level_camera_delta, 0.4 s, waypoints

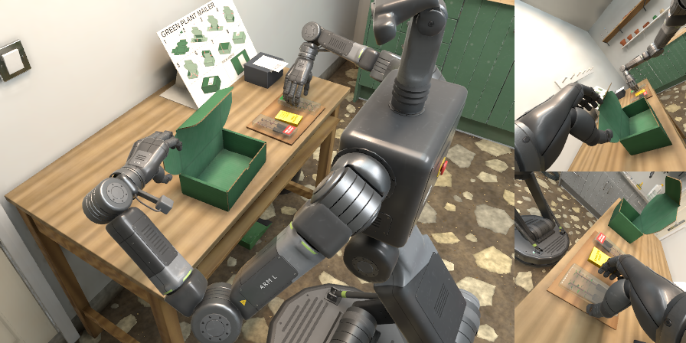R 154 883 1317, 0 100 0, -51 -1 -86, 68, tips 15 5 125, 21 88 125, 4 89 126, -12 89 122, -28 90 109. L -196 669 740, 22 74 63, -24 67 -70, 56, tips 15 -11 124, 21 -82 125, 4 -82 125, -13 -83 122, -28 -85 109. Base. Camera 1767, 0 69 73, 100 0 0

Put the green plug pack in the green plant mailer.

R500518500500500500499t500500500i500500500m500500500r500500500l500500500 L500500500500500500500t500500500i500500501m500500500l500500500 B500500500
